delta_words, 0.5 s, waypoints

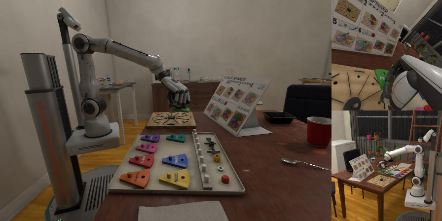R 67 238 875, 0 100 -1, 85 -1 -53, 1, tips 24 48 154, 26 76 156, 9 64 89, -14 60 80, -31 59 72. Base. Camera 336, -1 26 96, 100 4 0

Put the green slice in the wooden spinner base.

R right 17 down 38 away 78 tipaway 0 close 1t501507497i501493496m500500500r500500500l501499501
